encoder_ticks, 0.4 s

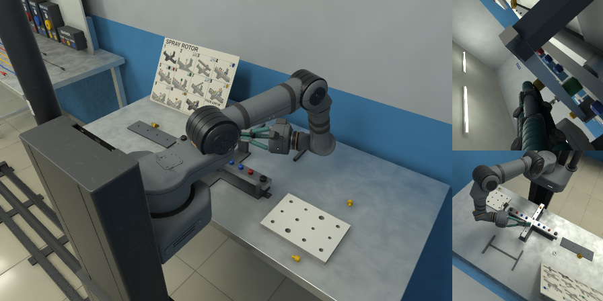R joints 10 10 76 88 8 118 -120, 462 112 125, -38 92 -8, 7 -6 -100, 3. Torso joints 797. Base. Camera -276 -479 777, 61 51 -61, 64 -77 -1
2162,2165,2908,3054,2134,3395,680,3,797,0,0,2048

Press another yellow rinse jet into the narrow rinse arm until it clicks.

2160,2164,2925,3035,2139,3383,686,6,796,0,0,2048
